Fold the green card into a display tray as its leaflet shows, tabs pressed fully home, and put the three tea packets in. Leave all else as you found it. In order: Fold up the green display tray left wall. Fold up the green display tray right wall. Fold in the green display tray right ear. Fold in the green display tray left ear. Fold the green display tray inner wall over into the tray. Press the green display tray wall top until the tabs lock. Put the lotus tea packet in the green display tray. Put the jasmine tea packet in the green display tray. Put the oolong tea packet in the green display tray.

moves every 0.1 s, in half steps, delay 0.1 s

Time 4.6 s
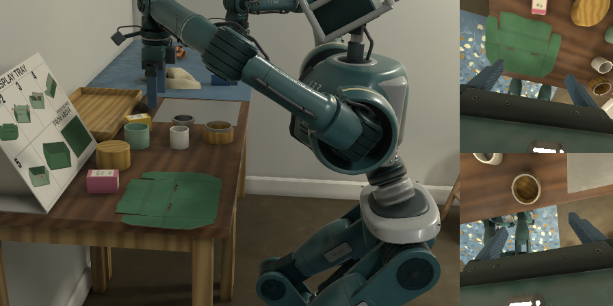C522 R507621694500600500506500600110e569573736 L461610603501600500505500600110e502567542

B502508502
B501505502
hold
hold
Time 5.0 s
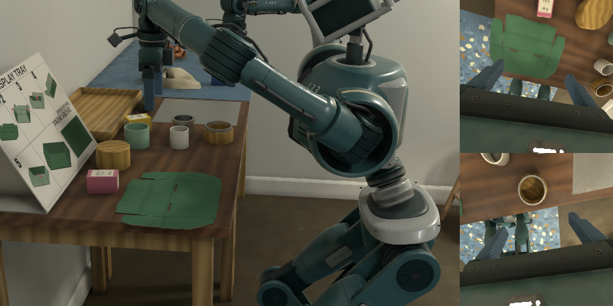C522 R506621691500600500505500600110e567573732 L460610599501600500505500600110e501567538

hold
E507504
E529515
E559531
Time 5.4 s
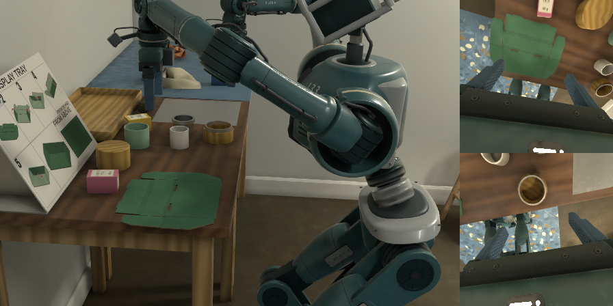C522 R506621691500600500505500600110e567573732 L460610599501600500505500600110e501567538

E584544
E591547
E575539
hold
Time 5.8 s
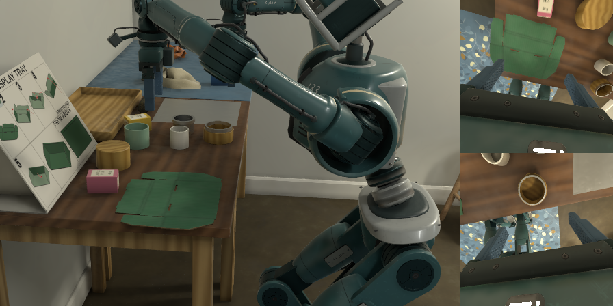C522 R506621691500600500505500600110e567573732 L460610599501600500505500600110e501567538

hold
hold
hold
hold
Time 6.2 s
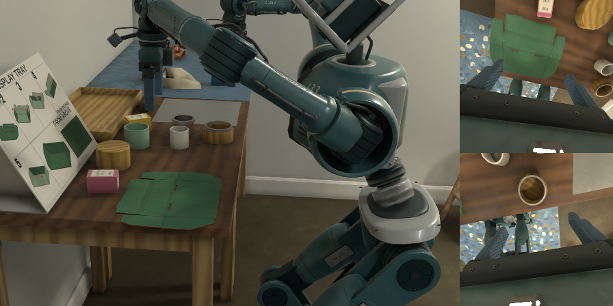C522 R506621691500600500505500600110e567573732 L460610599501600500505500600110e501567537

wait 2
R500500500500500500460 L510512475500500500460
R500500500500500500460 L522524447500500500460
R500500498500500500460 L532532424500500500460
R500500500500500500460 L534534418500500500460
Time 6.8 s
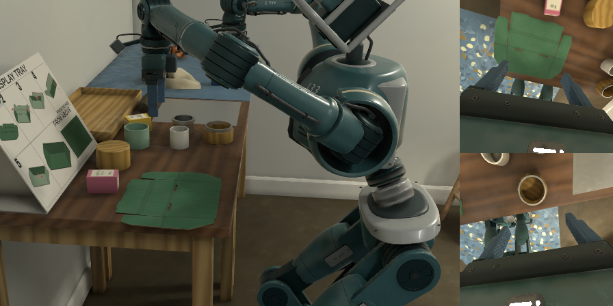C522 R506621691500600500505500600096e567573732 L463614592501600500505500600091e502568531

R500500500500500500460 L536538414500500500460e533516410
R500500500500500500468 L536540412500500500460
L536538412500502500460
L536538414500502500460
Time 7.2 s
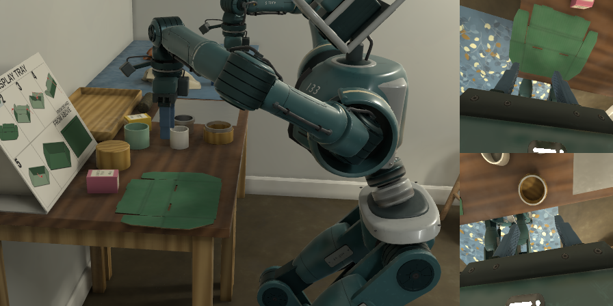C522 R506621691500600500505500600060e567573732 L471622574500600500505500600055e509572512

L536544414500500500460
L534550418498500498460e549536429
L529560430498500498467e542536443
L522566445e536538452
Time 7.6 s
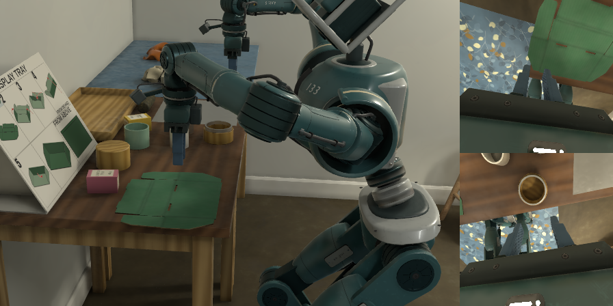C522 R506621691500600500505500600050e567573733 L478631557500600500506500600019e518580496

L515568463500500500500e522536468
R500500500 L507558480
L503534492
L502512498
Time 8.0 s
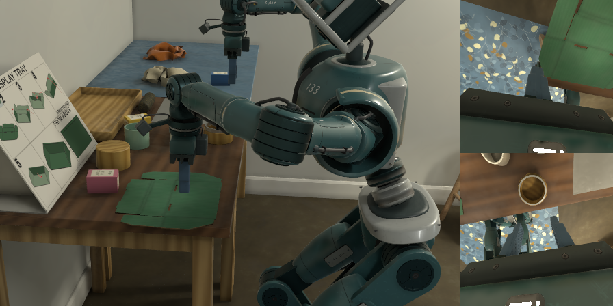C522 R506621691500600500505500600050e567573733 L481644550500600500506500600000e524587488

hold
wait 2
R500500502
R500502504498504502500
R499506510496508502500
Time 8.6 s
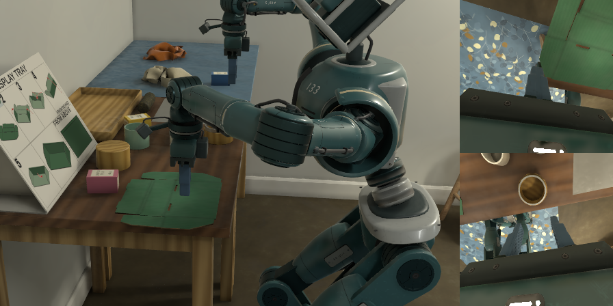C522 R506621691500600500505500600050e567573733 L481645550500600500506500600000e524588488

R499508516494512502500
R497512520492516503500e515530515
R496516522490518503500e517540517
R497522520486520503500e517550519
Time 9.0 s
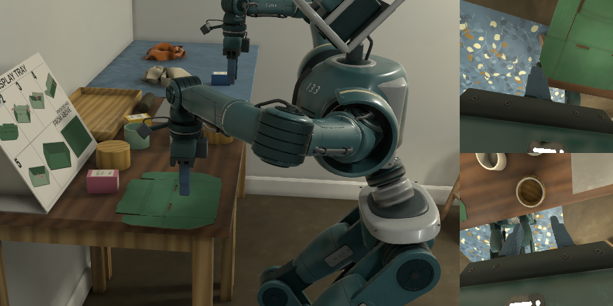C522 R505622694498600496513505599050e569578735 L481645550500600500506500600000e524588488

R495528520484522503500e515562521
R491534515482524503500e509570521
R487540509480524503500e503578518
R484544499480522501500e493586516
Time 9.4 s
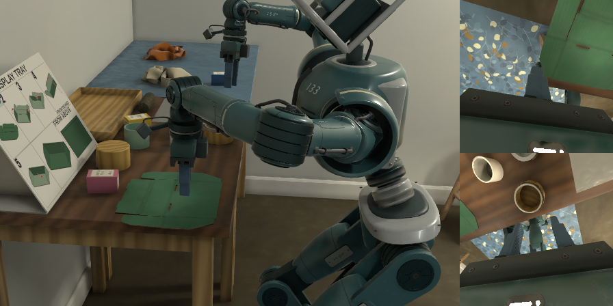C522 R505627697495599486526515595050e572591739 L481645550500600500506500600000e524588488

R479548486478520498500e479592513
R472552474478516496500e470594504 Le500500500
R465552457478514496500
R460548439480508497500e441590490
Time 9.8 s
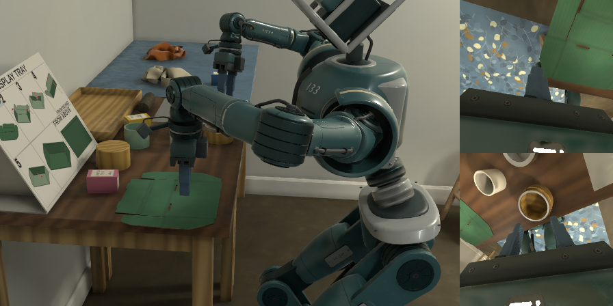C522 R500638695492595470542531586050e569610742 L481645550500600500506500600000e524588488

R459546423480504495500e427584479
R457538407484500495500e414572470
R456530393488496495500e405562461
R458520383494490498500e397550452
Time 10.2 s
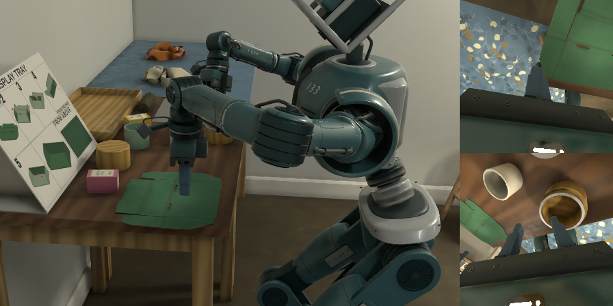C522 R491647680494590458546540579050e554628738 L481645550500600500506500600000e524588488

R465512373498488500500e390532442
R473504370504486502500e390514436
R479498368510484505500e389500426 L500500500
R487492373514482507500e393484420
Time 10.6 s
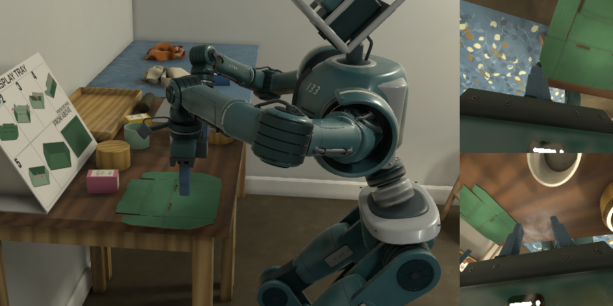C522 R483650654499590457540540583050e531635726 L481645550500600500506500600000e524588488

R497492377517482511500e404470419
R504492388519484513500e414458418
R507492396523486518500e424448418
R509494408523486520500e434444413
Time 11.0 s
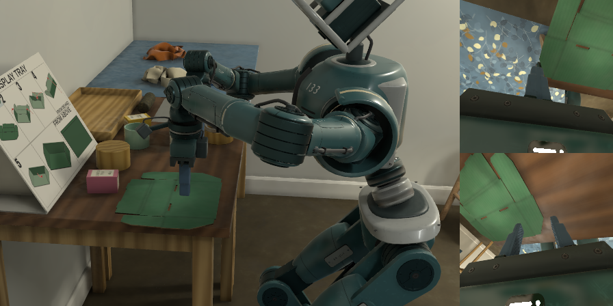C522 R482649628497595469526531591050e510630709 L481645550500600500506500600000e523588488

R512496421524488522500e446444416
R513498433522490522500e458440421
R510498443520490524500e469442432
R507500454520492524500e477446436
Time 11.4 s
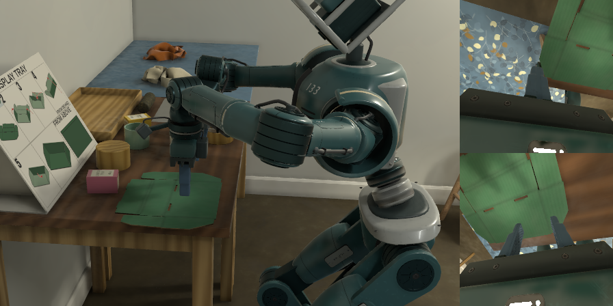C522 R484648611485598486515517598050e498617691 L481645550500600500506500600000e524588488

R507502464519494521500e482456443
R506502470515494519500e489460453
R504500478513494517500e493466459
R503502484509496513500e496476468
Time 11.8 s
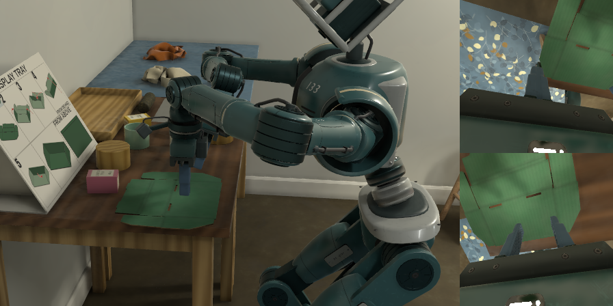C522 R486648603469595497508505600050e494607679 L481645550500600500506500600000e523587488

R501498488505498508500e497482480
R500500494504500504500e499490490
R500500498502500502500e501492492
hold
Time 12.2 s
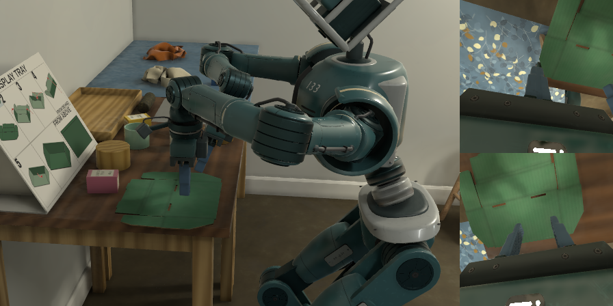C522 R486648600463593502506500600050e494603673 L481645550500600500506500600000e523587488

hold
hold
R498528502 L496524498
R494556502 L492550495
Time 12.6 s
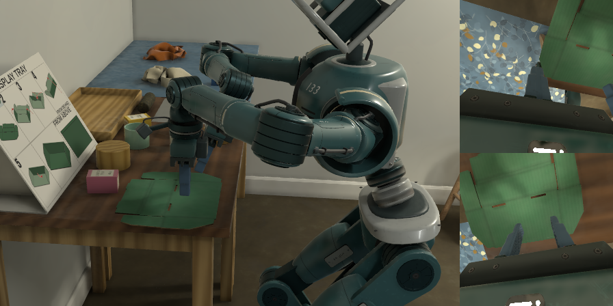C522 R486648600462593502506500600050e494603673 L481645550500600500506500600000e524588488

R492570501500502500500 L492572495
R494564502 L496576498
R496550502 L500570500e492518499
R498534502 L500560500e490512505
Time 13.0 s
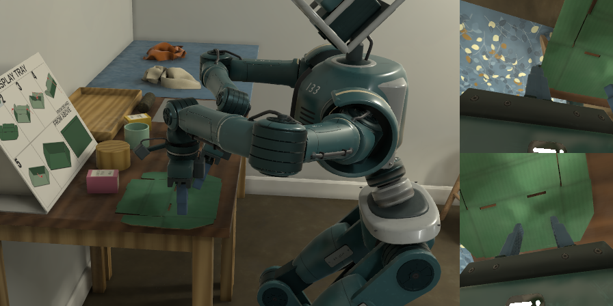C522 R485661600463593503507500600050e493609674 L480658549500600500506500600000e522593488

R498518500500502500500 L500544500
R500514500 L500532500
L498518500
hold
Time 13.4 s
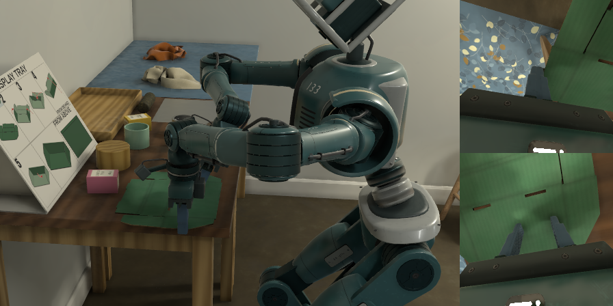C522 R484664600462592503508500600050e493611673 L480668549500600500506500600000e520595488

hold
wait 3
L498500498
hold
L498500500
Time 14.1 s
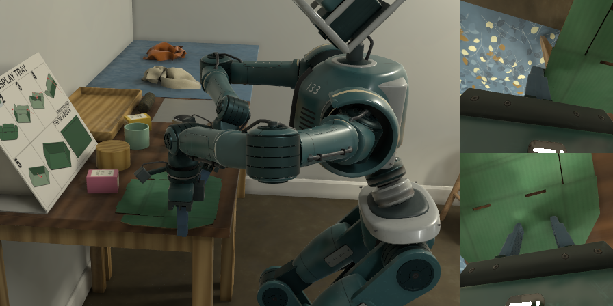C522 R484664600462592503508500600050e493611673 L480668549500600500506500600000e520596488

hold
hold
R500510500 L497500508
L499500514
R500508500 L499500512
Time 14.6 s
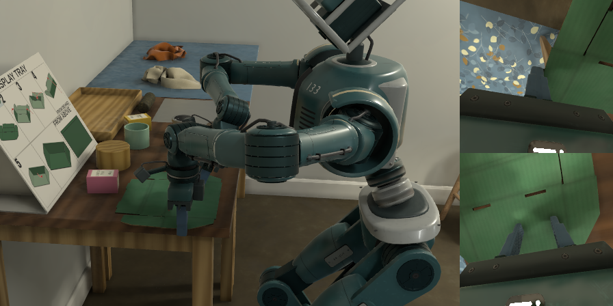C522 R484664600462592503508500600050e493611673 L479668550500600500506500600000e520595488

L499498508
R500508500498500498500 L499492508
L501482508
L501472512
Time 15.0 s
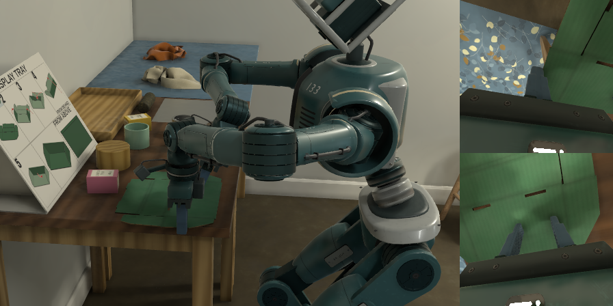C522 R484664601462593503508500600050e493611673 L479668551500600499505501600000e519595489

L501468516
L502468524
L502468532504500500500
L503474540512500499500
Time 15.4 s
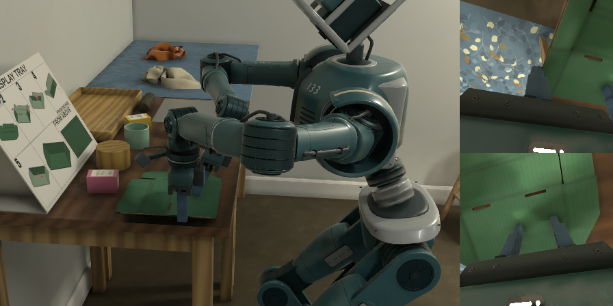C522 R484664601462593503508499600050e493611674 L479661553500600499506501600000e518593490

L503484548520500497500
L504500552526500498500
L503508548526500498500e500510496
L503514540526500498500
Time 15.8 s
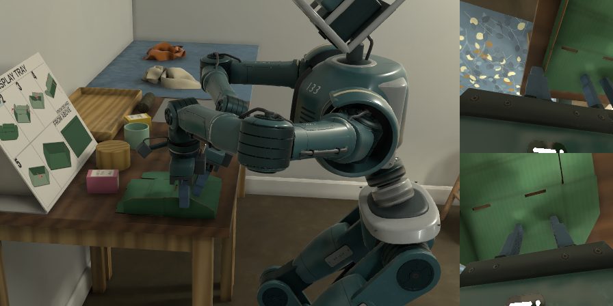C522 R484664601462593503508500600050e494611674 L480658563501599513506487599000e517592491

L502516534524500500500
L502520528516500499500
L500518522
L501512512
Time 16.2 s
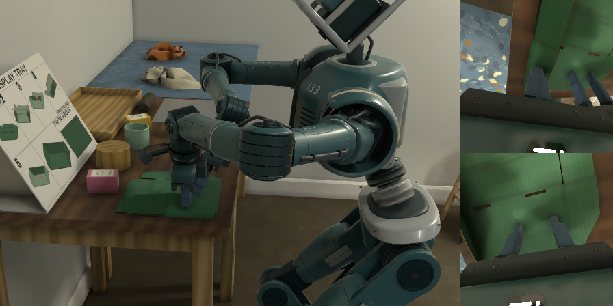C522 R484664601462593503508500600050e493611674 L481661569501597526505474596000e517595490

L500506504
hold
L500500500
L499488492
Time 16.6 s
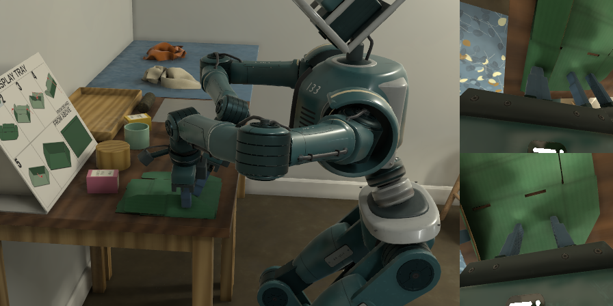C522 R484664601462593503508500600050e493611674 L481661570501597526506474596000e516596491

L499472482498500500500
L497460480494500502500
R500504500498500498500 L499458484490500501500
R500486504499500490500 L502470506487500509500
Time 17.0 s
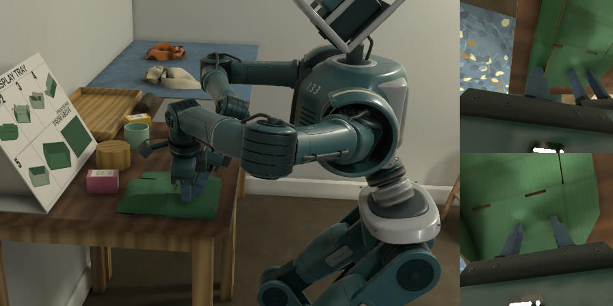C522 R484664601462593503508500600050e493611674 L480655567501597523506477597000e518594490

R499466514497500482460 L506482530489498517540e482468527
R497464542497500480460 L513488549490498521540e475462536
R501478568498500478460 L514496555490498521540
R502494582498500478460 L511520547491498519540
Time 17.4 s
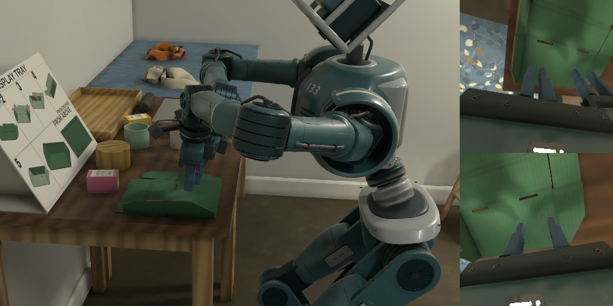C522 R484658607474597502508500600036e494609679 L482651574489598515507485599013e515588494

R502502584498500478500 L506544532491498519533
R500508582500500478500 L503554514490498521500
R499510576500500478500 L502552506490498521500
R500520558499500480500 L502546500490498521500
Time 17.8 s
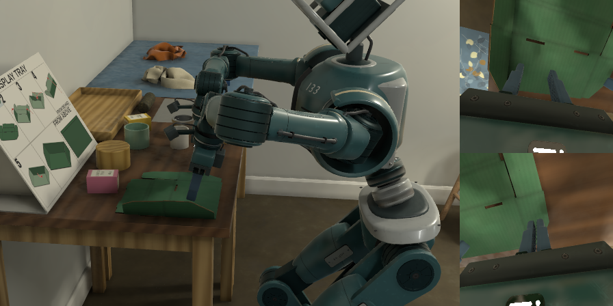C522 R484659624490599501507500600000e500611696 L483660579474596508507494600049e508586503

R501532538499500484500 L500538500491498519500
R501534520499500490500 L500526500495498514500
R501528508 L500518500
R500516502 L500516500500500502500
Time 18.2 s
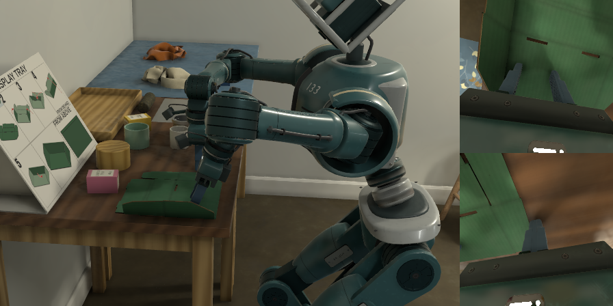C522 R485664631500600499507501600000e504615704 L483666580462593502506500600051e504588508

hold
hold
R497502492 L500512500
R495500486 L500510500500500496500
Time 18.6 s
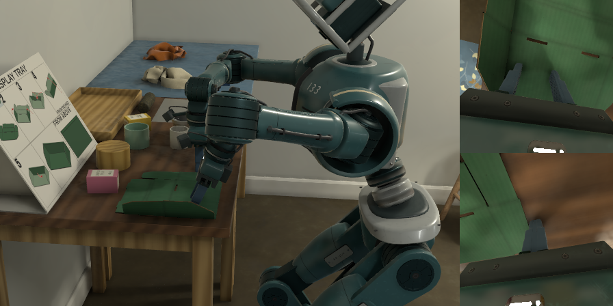C522 R485665631500600500507500600000e504615704 L483666580461592502506500600051e503588508

R495500486500500500500 L500508500
hold
R496492494
R496482494
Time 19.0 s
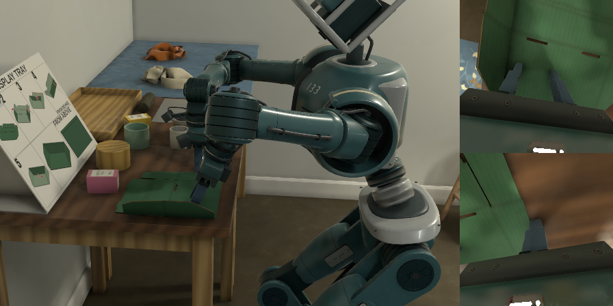C522 R484665630500600501508499600000e503615702 L483666580462592502506500600051e503588508

R497472490
R497466484
R496464474
R496466466
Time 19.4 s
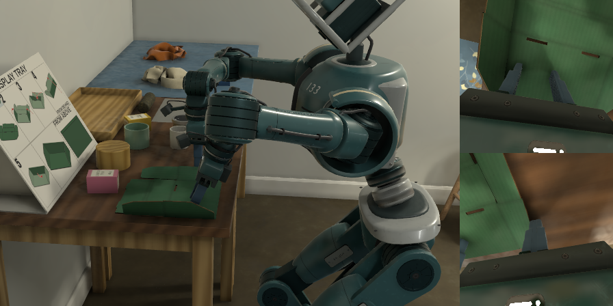C522 R484660629500600501507499600000e503613701 L483666579462592502505501600050e503588508

R495474458488500501500
R495484452478500502500
R496498448474500502500
R496506448474500502500
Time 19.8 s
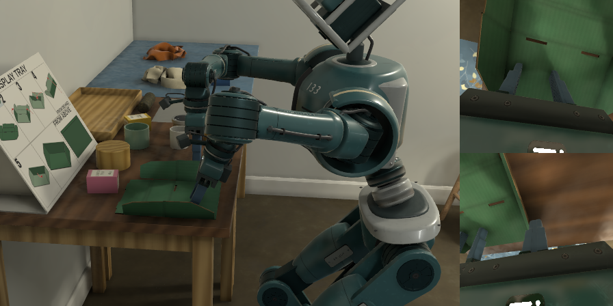C522 R483654621499600492507508599000e501611698 L483666579462592502505501600050e503588508

R497512456474500502500
R496516466476500502500
R498518474484500501500
R498518478
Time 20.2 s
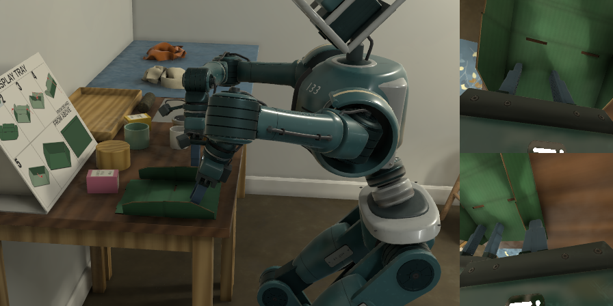C522 R483657613498597475507525597000e501616698 L483666579462592502505500600050e503588508

R499512486
hold
hold
R500500504
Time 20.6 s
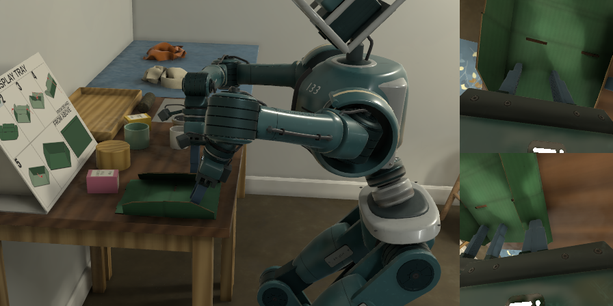C522 R483658610498596474507526596000e501618697 L483666579462592502505500600050e503588508

R501488520494500500500
R501478540490500501500
R494482558
R479494565
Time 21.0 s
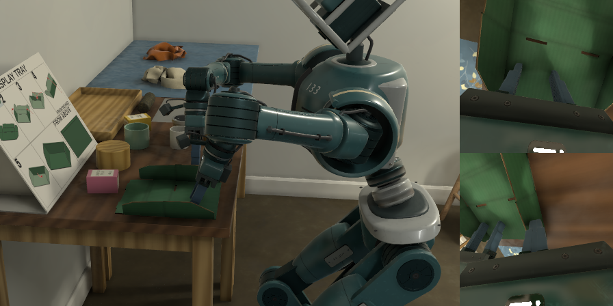C522 R483656616498595469507531595000e503618702 L483666579462592502505500600050e503588508

R452508557
R429516539
R414520522
R411520512
